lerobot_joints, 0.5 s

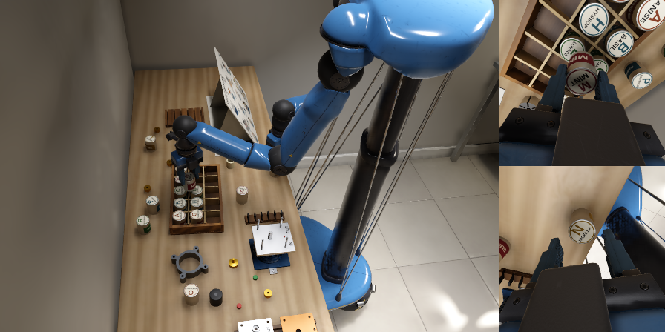R joints -57 -13 118 0 -106 94, 227 13 933, 0 0 -100, -59 -81 0, 59. L joints 2 12 97 -1 -109 134, 503 235 967, 0 1 -100, 69 72 0, 42. Torso joints 804. Base. Camera 119 1154 2017, 13 -69 -71, -97 -23 5
{"right_j1.pos": -57.1, "right_j2.pos": -12.7, "right_j3.pos": 118.4, "right_j4.pos": 0.3, "right_j5.pos": -105.8, "right_j6.pos": 93.5, "right_grip.pos": 63, "left_j1.pos": 2.4, "left_j2.pos": 12.0, "left_j3.pos": 97.2, "left_j4.pos": -0.5, "left_j5.pos": -109.4, "left_j6.pos": 133.7, "left_grip.pos": 45, "t1.pos": 804.0, "forward.pos": 0.0, "left.pos": 0.0, "turn_left.pos": 0.0}

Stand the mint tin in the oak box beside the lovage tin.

{"right_j1.pos": -57.1, "right_j2.pos": -12.7, "right_j3.pos": 118.4, "right_j4.pos": 0.3, "right_j5.pos": -105.7, "right_j6.pos": 93.5, "right_grip.pos": 63, "left_j1.pos": -5.1, "left_j2.pos": 11.5, "left_j3.pos": 97.7, "left_j4.pos": 0.0, "left_j5.pos": -109.5, "left_j6.pos": 159.0, "left_grip.pos": 35, "t1.pos": 804.1, "forward.pos": 0.0, "left.pos": 0.0, "turn_left.pos": 0.0}
